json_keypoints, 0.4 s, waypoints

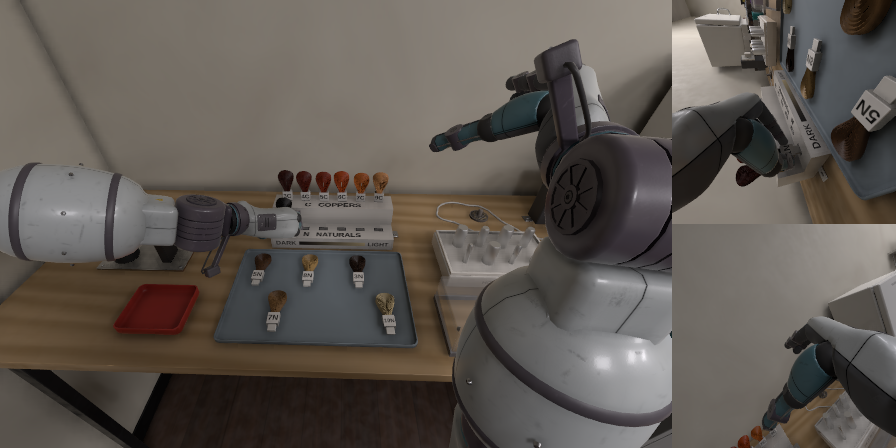R 672 25 402, 62 68 -39, 79 -52 33, 119, tips 21 -14 152, 30 130 154, 6 130 155. L 709 397 70, 76 36 -55, -43 90 -1, 8, tips 23 -37 154, 23 -77 155, 9 -55 83. Camera 226 35 541, 71 32 -63, 42 -91 0
{"right": {"points": [598.4, -57.4, 448.6, 617.8, 60.9, 378.7, 727.1, -11.8, 424.4], "thumb": [21.3, -13.6, 151.9], "index": [29.9, 129.6, 153.6], "middle": [5.7, 130.3, 154.5]}, "left": {"points": [618.3, 354.1, 135.2, 703.1, 409.5, 69.3, 715.4, 384.0, 69.7], "thumb": [23.0, -37.3, 153.7], "index": [23.4, -77.3, 155.2], "middle": [9.1, -54.7, 83.2]}}

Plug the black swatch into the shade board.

{"right": {"points": [598.6, -57.0, 448.9, 618.5, 61.2, 379.1, 727.5, -11.8, 424.9], "thumb": [21.2, -13.5, 151.9]}, "left": {"points": [619.7, 353.8, 129.0, 704.8, 405.8, 61.4, 713.6, 387.8, 61.7], "thumb": [23.3, -45.3, 151.3], "index": [24.5, -68.9, 152.8], "middle": [9.1, -54.7, 81.1]}}
